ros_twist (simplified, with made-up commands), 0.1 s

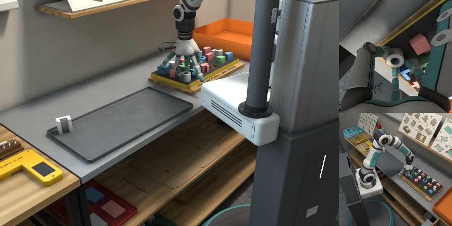R 498 69 846, -3 -2 -100, 36 -93 0, 48, tips 0 -32 147, 111 -36 131, 19 25 147, -19 26 147, -108 -35 133. Base. Camera -677 764 1410, 78 -41 -48, -47 -88 -2

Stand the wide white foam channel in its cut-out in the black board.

twist: {linear: {x: -0.002, y: 0.019, z: 0.079}, angular: {x: 0.00, y: 0.00, z: 0.00}}
gripper: {position: 0.048}
thumb: {thumb_x: 0.000, thumb_y: 0.000, thumb_z: 0.000}
index: {index_x: 0.010, index_y: -0.008, index_z: -0.007}
middle: {middle_x: 0.000, middle_y: 0.000, middle_z: 0.000}
ring: {ring_x: 0.000, ring_y: 0.000, ring_z: 0.000}
little: {little_x: 0.000, little_y: 0.000, little_z: 0.000}
cmd_vel: {linear: {x: 0.000, y: 0.000}, angular: {z: 0.00}}
